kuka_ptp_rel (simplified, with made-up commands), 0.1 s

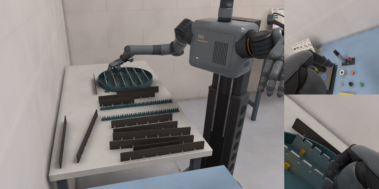R joints -40 38 50 84 81 -46 -36, 176 -768 51, 17 -8 -98, 87 -46 18, 12, tips 17 32 124, 25 61 124, 6 60 125, -13 41 63. L joints 69 126 -57 106 -68 64 -171, 469 415 454, 1 1 -100, -100 -9 -1, 96, tips 17 13 122, 29 -106 123, 6 -107 125, -18 -107 121. Torso joints 752. Base. Camera 1161 634 725, -60 -67 -44, -74 67 0

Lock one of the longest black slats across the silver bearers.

R: PTP_REL {A1 -0.77, A2 0.23, A3 0.66, A4 1.19, A5 -0.12, A6 -0.58, A7 1.15}
R: GRIP(11.4)
